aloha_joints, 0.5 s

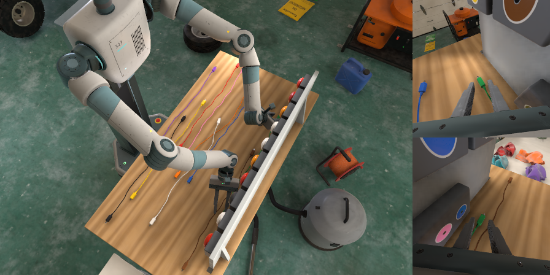R joints 74 12 -123 62 -125 80 -42, 726 -283 35, 26 -65 -71, -93 -37 0, 36. L joints 72 15 -118 64 -130 83 -44, 728 295 39, 27 65 -71, 92 -38 0, 36. Torso joints 874. Base. Camera 876 -607 1446, -25 39 -89, 85 52 -2
[1.259, 0.267, -2.057, 1.110, -2.276, 1.442, -0.767, 0.28, 1.289, 0.216, -2.150, 1.081, -2.188, 1.404, -0.725, 0.28, 0.874, 0.000, 0.000, 0.000]

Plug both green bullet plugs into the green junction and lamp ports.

[1.223, 0.261, -2.061, 1.011, -2.282, 1.376, -0.804, 0.28, 1.263, 0.212, -2.153, 1.020, -2.194, 1.366, -0.748, 0.28, 0.874, 0.000, 0.000, 0.000]
